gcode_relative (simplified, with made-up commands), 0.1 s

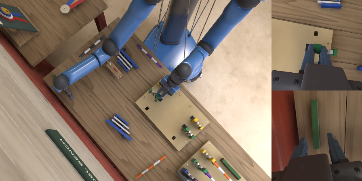R 453 -697 84, -13 -26 -96, -79 62 -6, 48. L 499 -138 176, 40 -41 -82, -71 -70 0, 15. Base. Camera 728 -260 1506, -18 -1 -98, -5 100 0

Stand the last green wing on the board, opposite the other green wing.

T1 G91 G1 X0.0 Y-3.5 Z-0.2 A0.0 B1.2 C-2.0 S47.8
T2 G91 G1 X0.0 Y0.0 Z0.0 A0.0 B0.0 C0.0 S0.0
